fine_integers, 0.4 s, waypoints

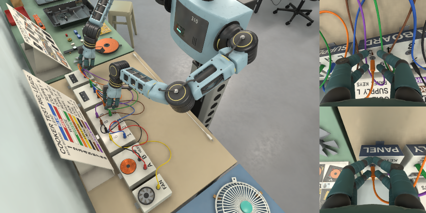R 491 -383 73, 40 2 -91, -2 100 1, 0, tips 18 -6 131, 19 6 131, -19 11 131, -19 -10 131. L 490 -77 78, 34 -8 -94, 22 97 0, 16, tips 19 16 131, 19 -16 131, -19 -17 131, -19 17 131. Base. Camera 663 572 912, -36 -48 -80, -83 55 4
49063,-38256,7338,-203,27245,221,0,1849,-614,13092,1857,558,13092,-1857,1144,13130,-1857,-1036,13147,49007,-7674,7766,3157,27735,-530,1616,1866,1624,13121,1857,-1612,13099,-1857,-1656,13115,-1857,1669,13081,0,0,0

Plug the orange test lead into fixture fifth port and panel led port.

49038,-38262,7157,-199,27284,234,0,1849,-104,12868,1857,-287,12696,-1857,42,12669,-1857,56,12730,49150,-7767,8065,3211,28057,-437,1739,1867,1649,13148,1857,-1753,13089,-1857,-1731,13096,-1857,1740,13114,-8,-11,-1
